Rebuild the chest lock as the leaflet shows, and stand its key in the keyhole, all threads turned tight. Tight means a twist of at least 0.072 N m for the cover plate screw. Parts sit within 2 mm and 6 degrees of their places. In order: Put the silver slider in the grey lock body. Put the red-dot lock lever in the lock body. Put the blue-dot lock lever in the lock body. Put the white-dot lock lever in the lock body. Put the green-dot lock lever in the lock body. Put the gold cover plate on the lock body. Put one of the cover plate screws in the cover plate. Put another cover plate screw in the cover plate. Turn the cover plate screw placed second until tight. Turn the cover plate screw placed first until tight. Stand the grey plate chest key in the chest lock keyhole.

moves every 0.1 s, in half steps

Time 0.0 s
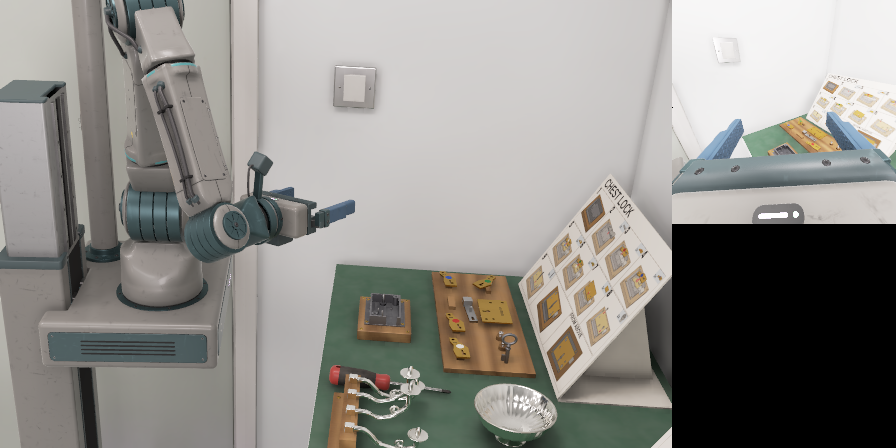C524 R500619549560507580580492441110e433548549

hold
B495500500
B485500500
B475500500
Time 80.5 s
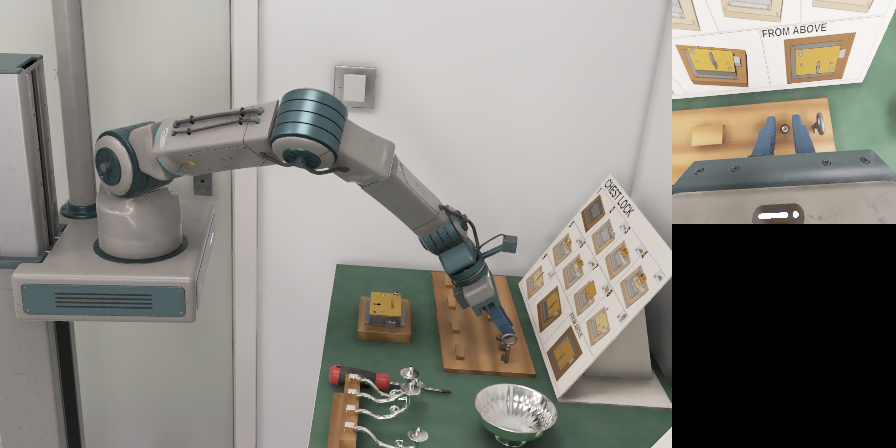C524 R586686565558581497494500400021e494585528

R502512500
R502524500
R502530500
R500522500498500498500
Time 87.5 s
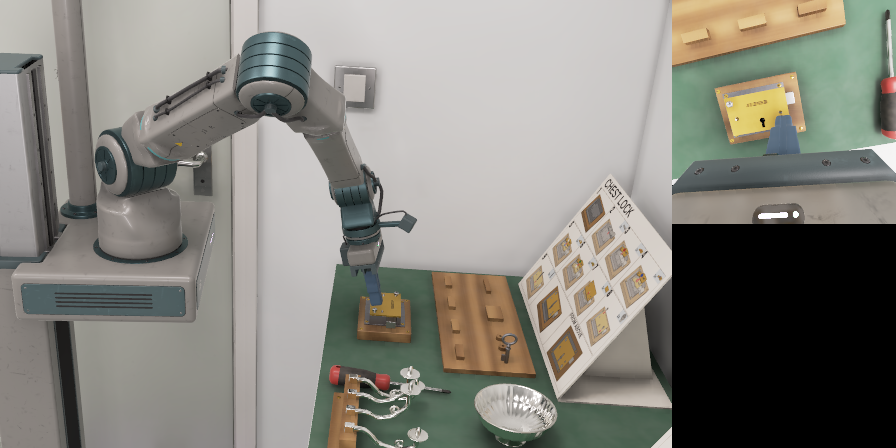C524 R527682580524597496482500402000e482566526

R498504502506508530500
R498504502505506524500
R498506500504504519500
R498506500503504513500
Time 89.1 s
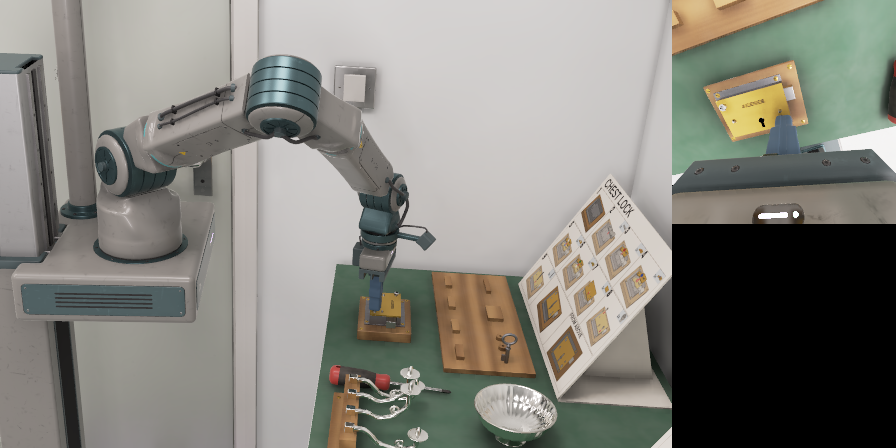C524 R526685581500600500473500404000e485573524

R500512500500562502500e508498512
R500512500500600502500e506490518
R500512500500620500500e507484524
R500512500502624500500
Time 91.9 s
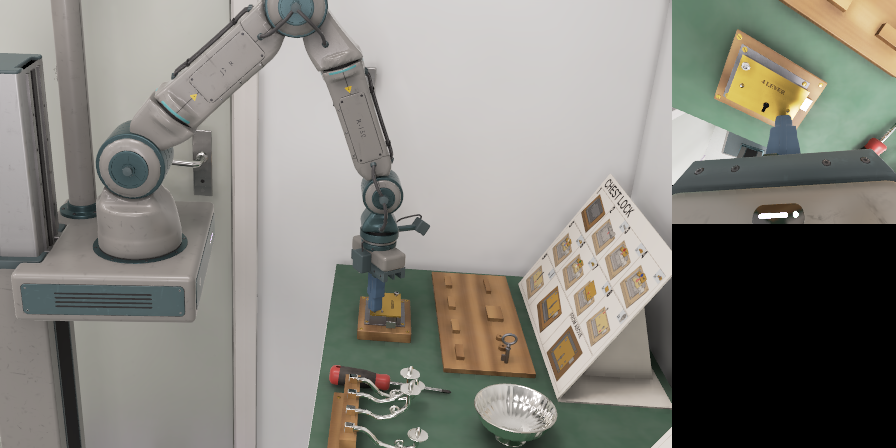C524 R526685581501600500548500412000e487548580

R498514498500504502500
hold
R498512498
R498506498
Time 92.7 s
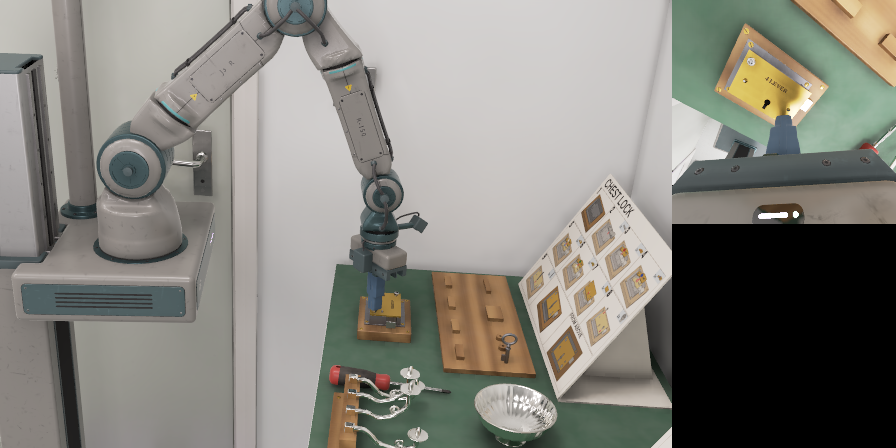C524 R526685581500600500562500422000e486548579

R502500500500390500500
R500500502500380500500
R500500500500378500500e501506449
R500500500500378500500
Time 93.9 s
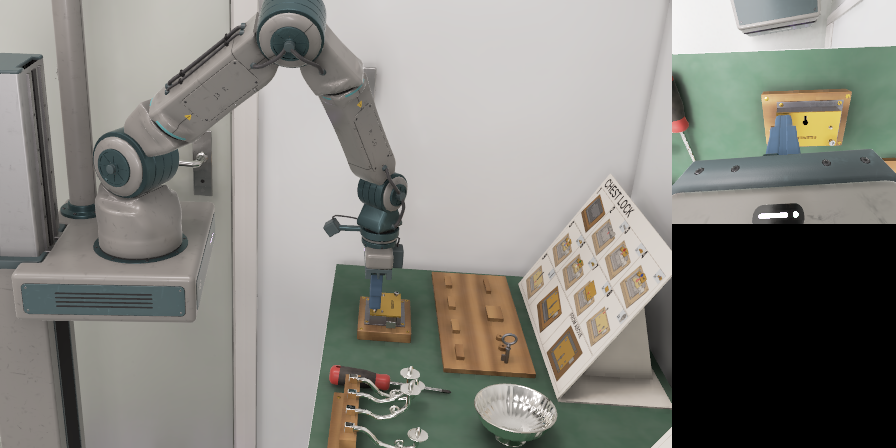C524 R526685581500600500502500600000e486554550

R500502500500378500500e499528447
R500500502500376500500
R500500500500376500500
R500500500500378500500e499528455
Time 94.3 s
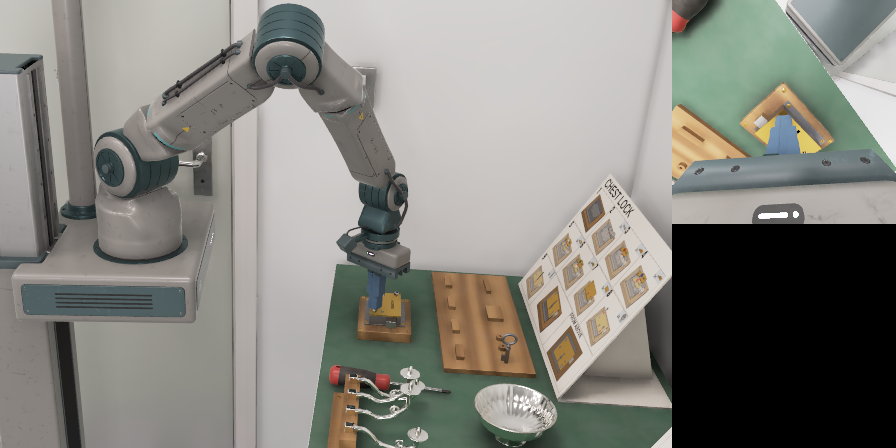C524 R526685581499600500418499557000e486559540

R500500502500378500500
R500500500500376498500e499532459
R500500500500376498500
R500500500500378500500e498532463
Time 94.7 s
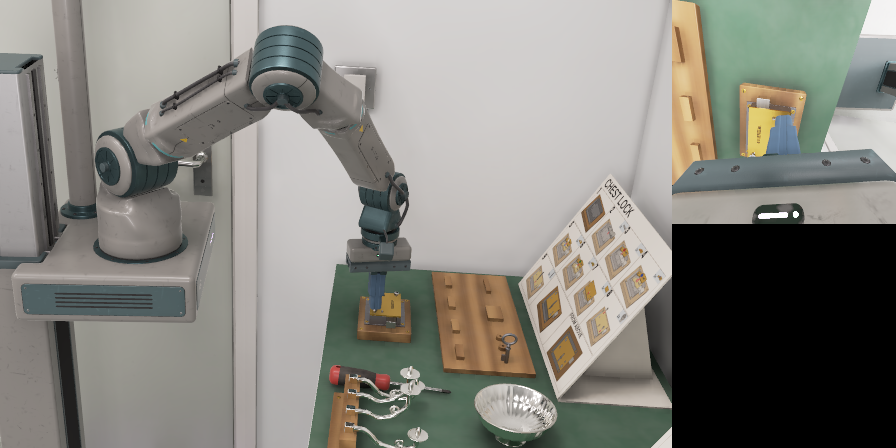C524 R526685581500600500403500474000e485565531

R500500500498378500500
R500502500498376500500e499532467
R500502500500382500500
R500504500500418500500
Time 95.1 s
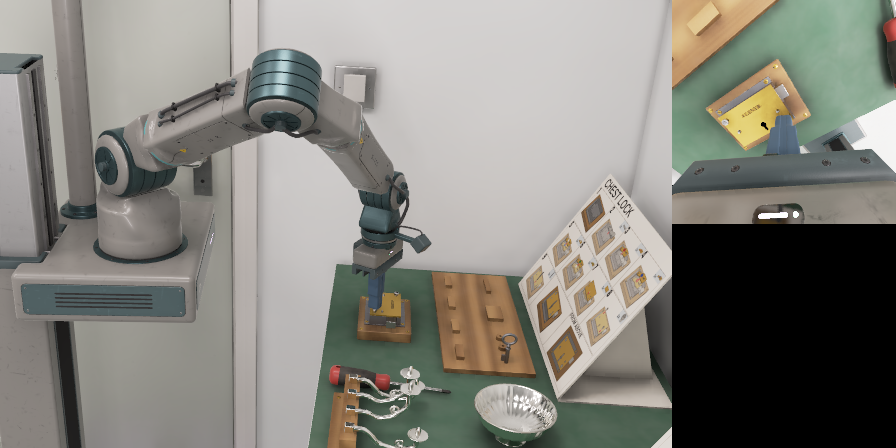C524 R526685581499600500457499410000e485572525

R500506500500458500500
R500510500500494500500
R500512500500520500500
R500512500500562500500e506494511
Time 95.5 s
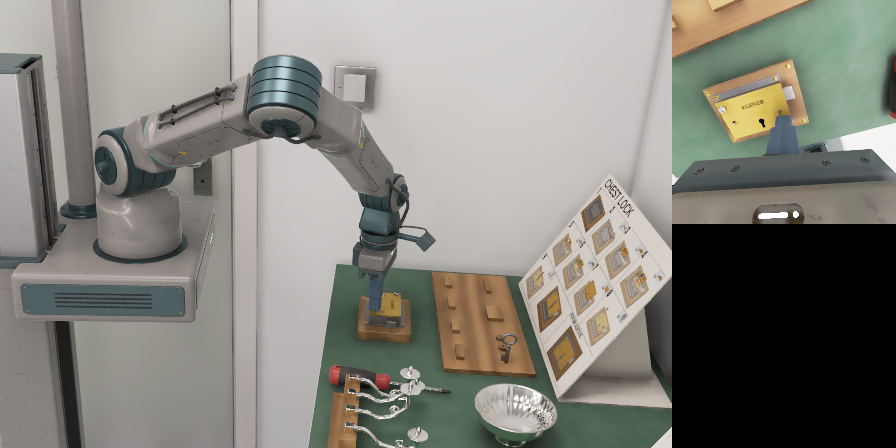C524 R526686581500600500471500404000e485573525

R500512500500600500500e505488517
R500512500502622500500e505482524
R500512500502626500500e506478530
R500512500500626502500e507476532
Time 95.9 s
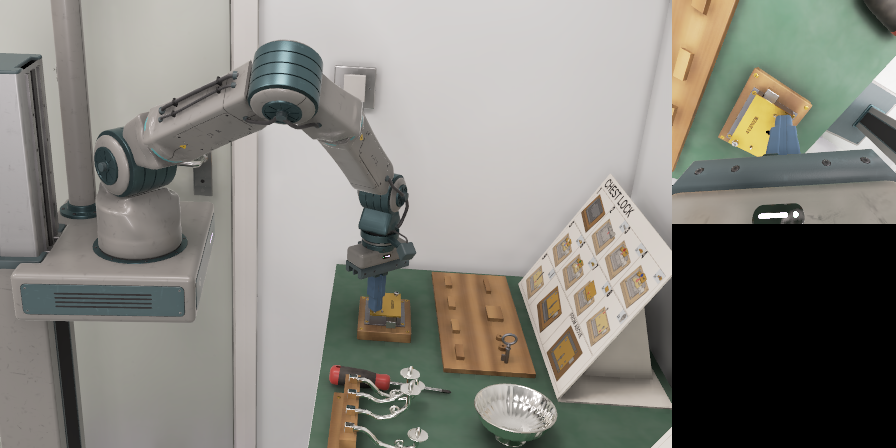C524 R526686581500600500412500453000e486568529

R498512500500626502500e507478534
R498512500500626502500
R498512500502626500500
R498512500502626500500
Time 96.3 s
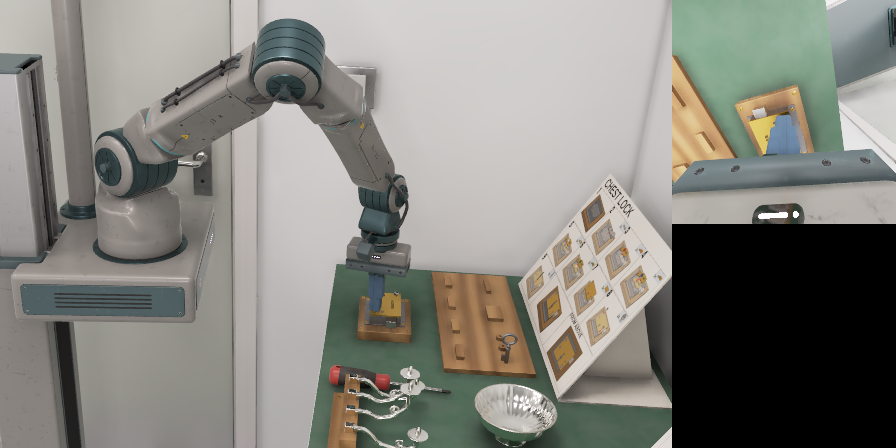C524 R526686581500600500407500537000e486562537

R498512500502626502500e507480542
R498512500502626502500e509482543
R498512502500626502500e508482547
R498512502500626502500
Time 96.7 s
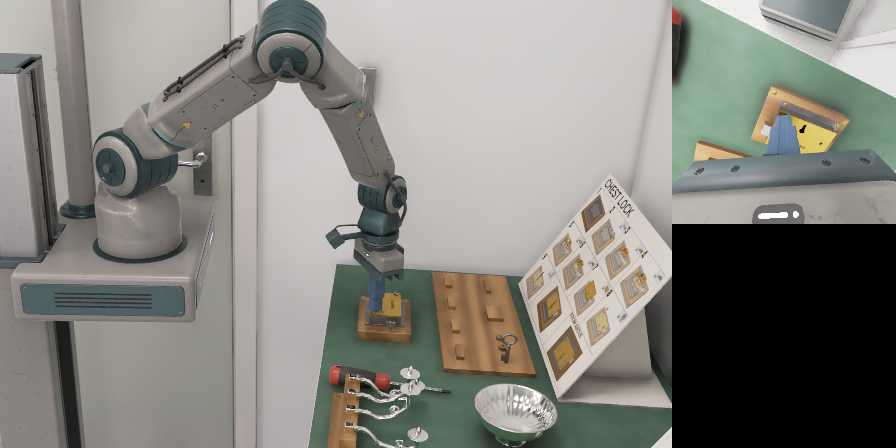C524 R526686581501600500469500595000e487556546

R498512502502626502500
R498512502502626500500
R498512502502626500500e507488553
R498512502500626502500e508492551
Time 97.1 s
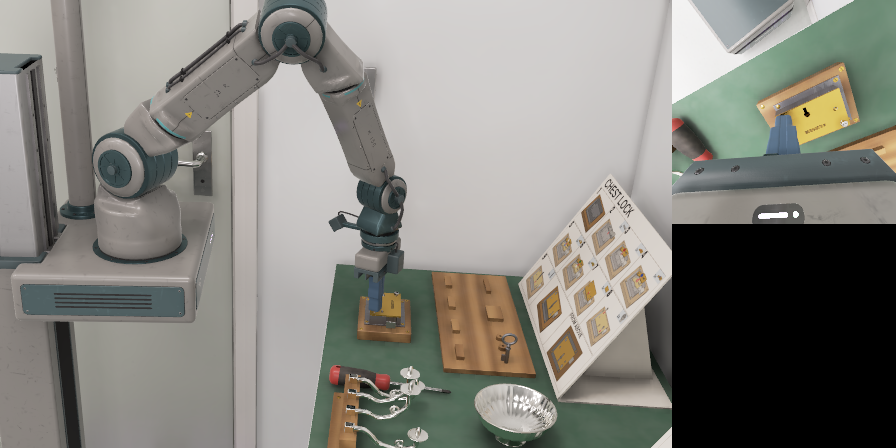C524 R526686581501600500553499585000e487552556

R498512502502626502500e508494551
R500512500500626500500e507494553
R500512500500626500500
R500512500500626500500
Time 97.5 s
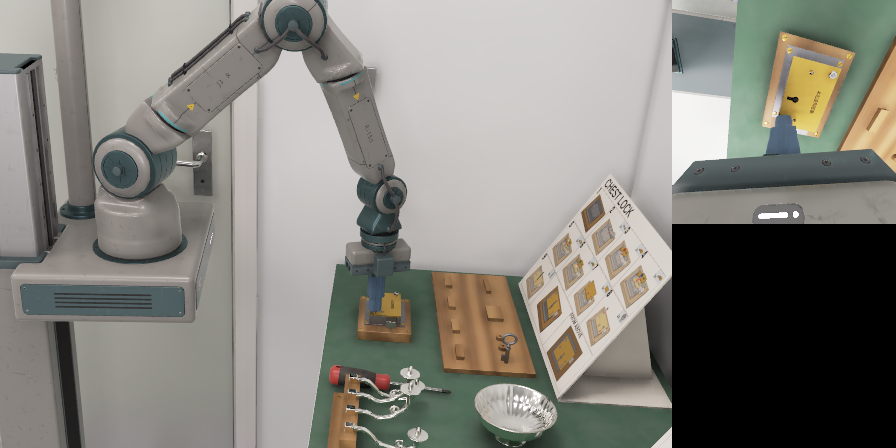C524 R526686581501600500597500525000e487550566

R500512500500626500500
R500512500500626500500
R500512500500622500500e506504540
R500512500500604500500e507506534
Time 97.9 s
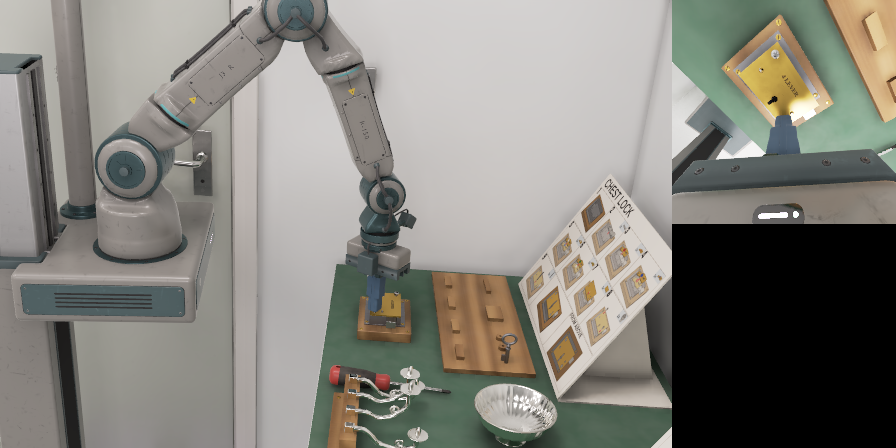C524 R526686581500600500581500442000e487549576

R500512498500578500500e507506536
R500512498500544500500e506506530
Re507506516
hold
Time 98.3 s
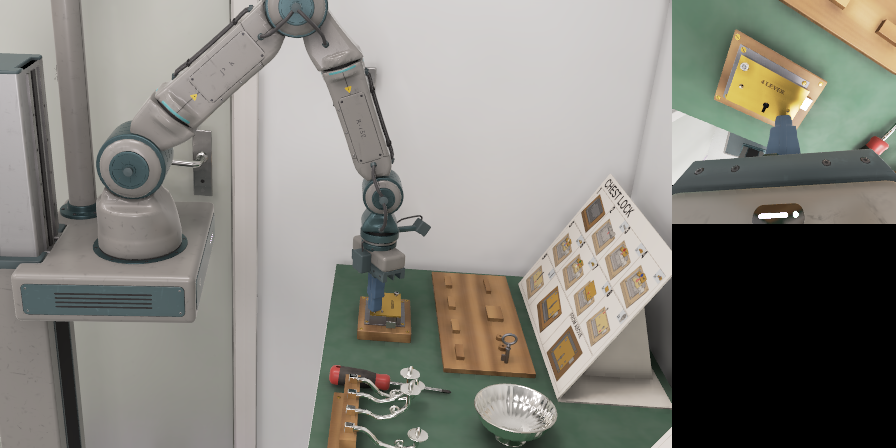C524 R526686581500600500547500412000e487549581

hold
R500504498
R500498498500498500500
R500496498498476500500
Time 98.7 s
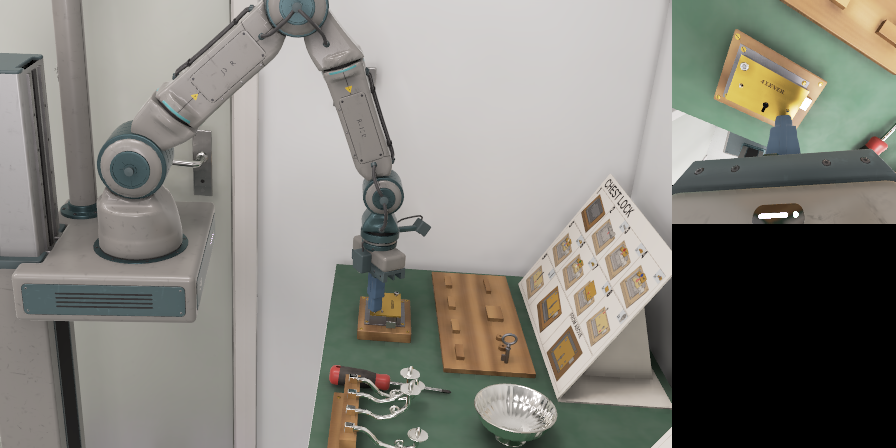C524 R526685581500600500549500413000e487548581

R500494500498446500500
R500496500500414500500
R500500500500390500500e500502453
R500500498500380500500
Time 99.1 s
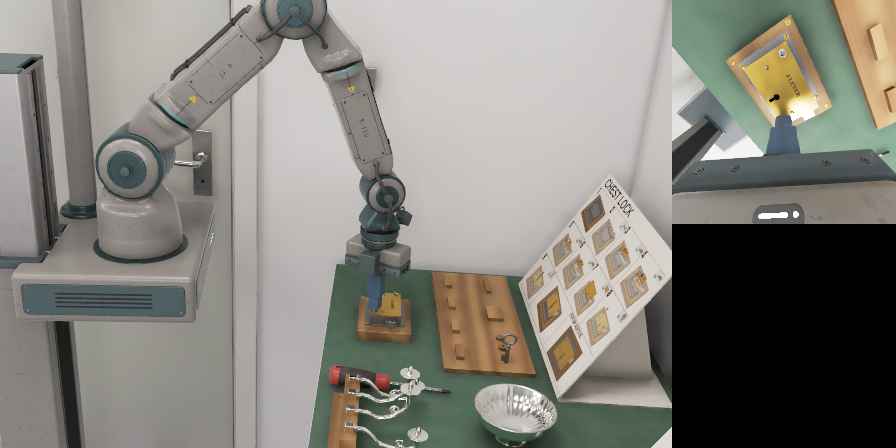C524 R526685581500600499592499460000e486548575

R500500500500378500500
R500500502500378500500
R500502502500376502500
R500500500500378502500
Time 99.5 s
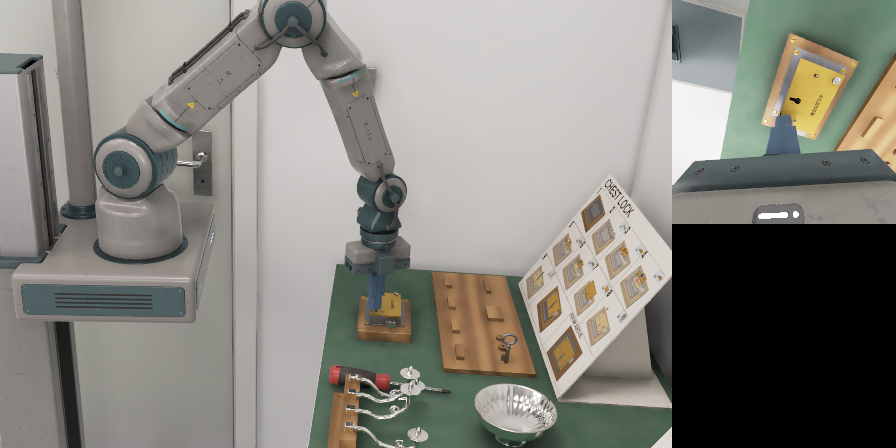C524 R526685581500600499589500545000e486549567

R502500500502378500500e500514441
R500500500502378500500
R500500498500378500500
R500500500500378500500e501518447
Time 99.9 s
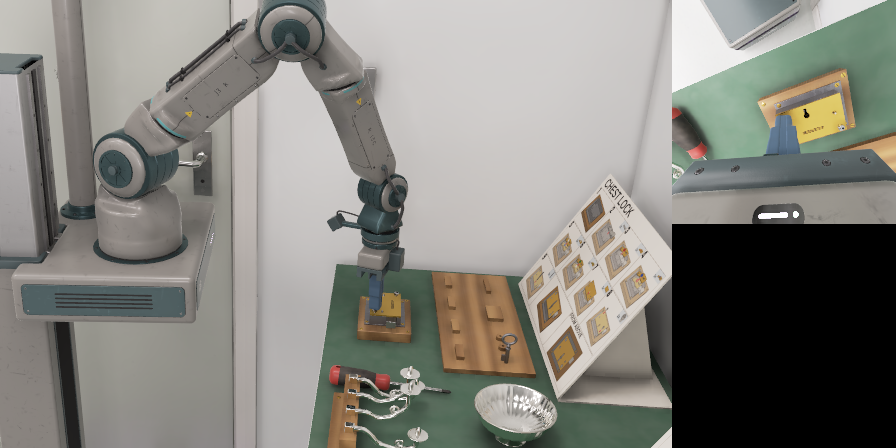C524 R526685581500600500534500594000e486552556

R500502502500376500500
R500500500500376500500e499524445
R500500500500378500500
R500500500500378500500
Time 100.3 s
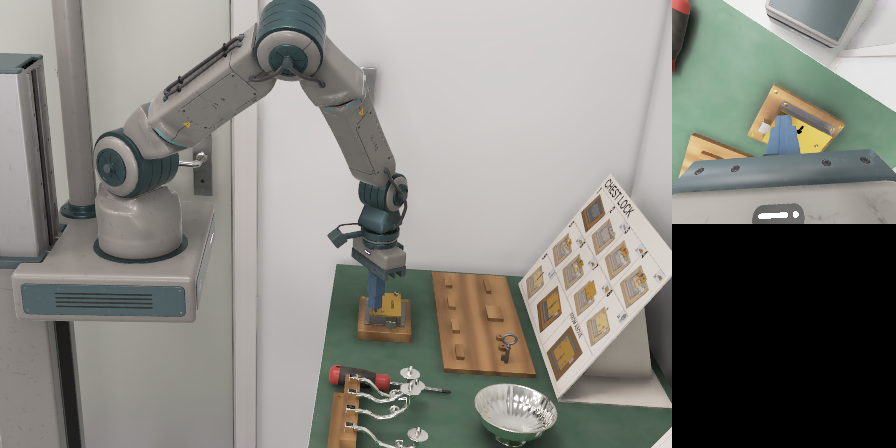C524 R526685581499600500441499581000e486556545

R500500500500378500500e498528453
R500502500500376500500
R500500500500376498500
R500500500500378498500e499530459
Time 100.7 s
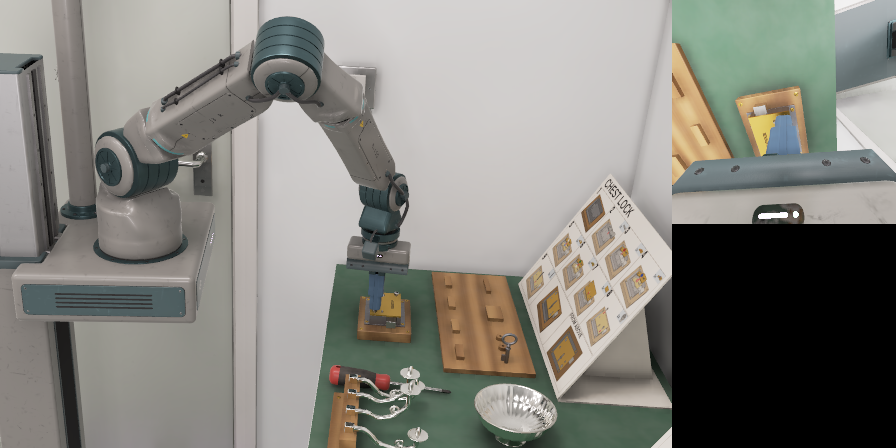C524 R526685581499600500401499517000e485562536

R500500500500378500500
R500502500498376500500
R500500500498376500500e498530469
R500500502500376500500
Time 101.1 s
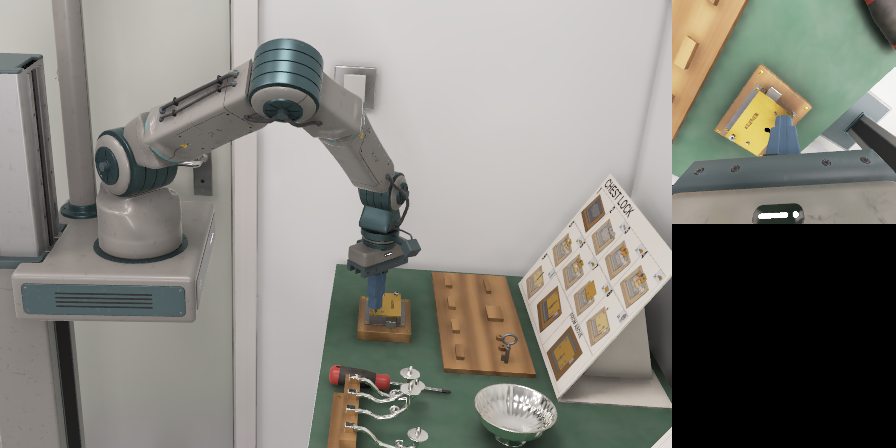C524 R526685581499600499431499428000e485568529

R500500498500384500500
R500504500500418500500e500520482
R500506502500458500500
R500510500500494500500
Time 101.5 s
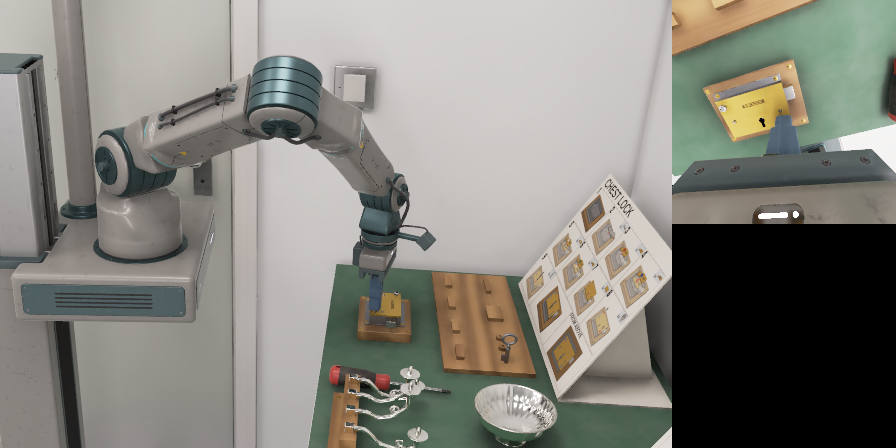C524 R526686581499600500474499404000e485573524

R500512498500520500500
R500510500500562500500
R500512500500600500500e506486520
R500512500500622500500e505482524
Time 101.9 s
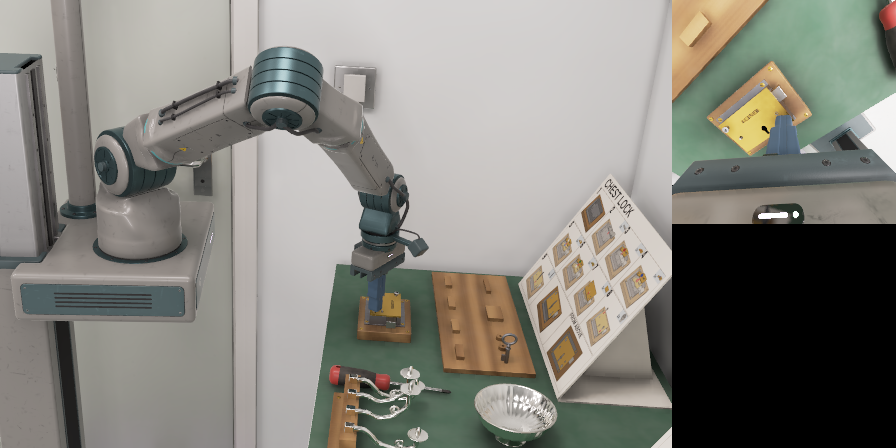C524 R526686581500600499440499420000e486571527

R498512500502626500500e505480526
R498512500502626500500e506478532
R498512500502626502500e507478534
R498512500500626502500e508478539
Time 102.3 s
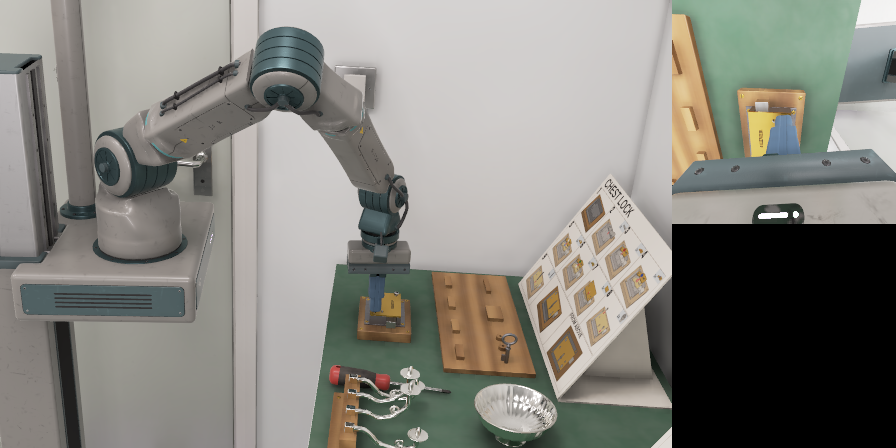C524 R526686581500600500400500506000e486565533

R498512502500626502500
R498512502500626502500
R500512502502626500500
R500512502502626500500e507480542
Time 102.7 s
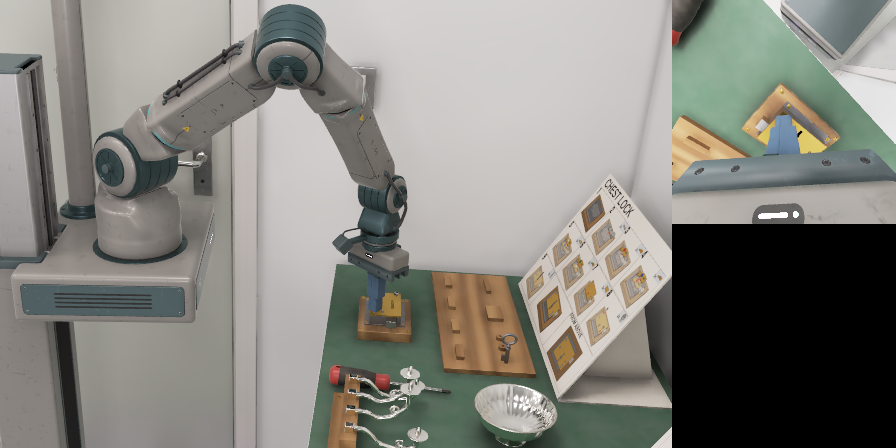C524 R526686581500600500440500580000e486559542

R500512502502626500500e507484542
R500512502502626502500
R500512502502626502500
R500512500500626500500
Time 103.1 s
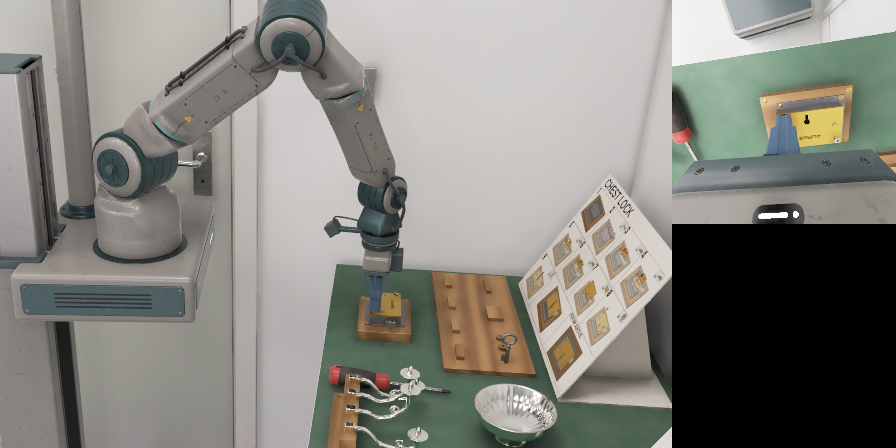C524 R526686581500600500513500599000e487554551

R500512500500626500500
R500512500500626500500e506490548
R500512500502626500500
R500512500502626500500
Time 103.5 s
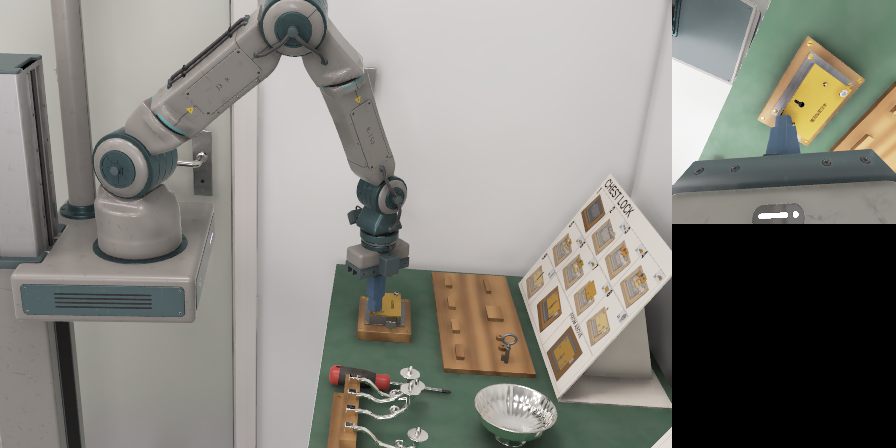C524 R526686581500600500589499545000e487551561

R500512500500626500500
R500512500500626500500
R500512500500626500500
R498512500500626500500e507502542
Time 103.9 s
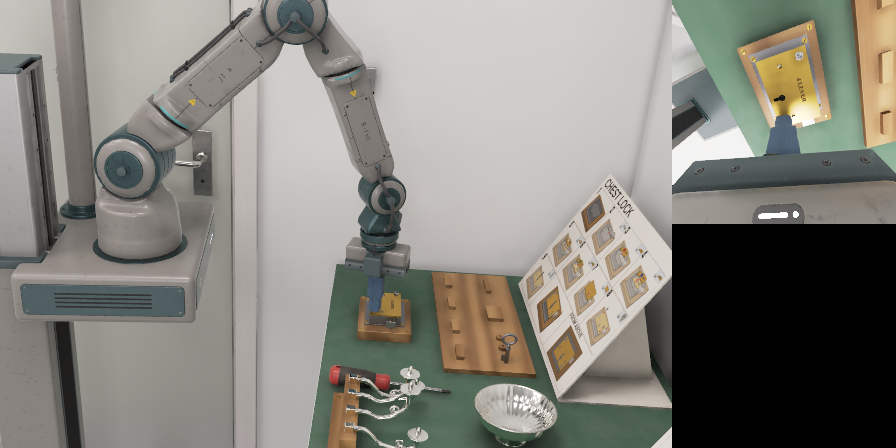C524 R526686581500600500596500470000e487549572

R498512498500622500500e506504540
R498512498500602500500e507506536
R498512498500576502500e505506534
R498512498500544502500
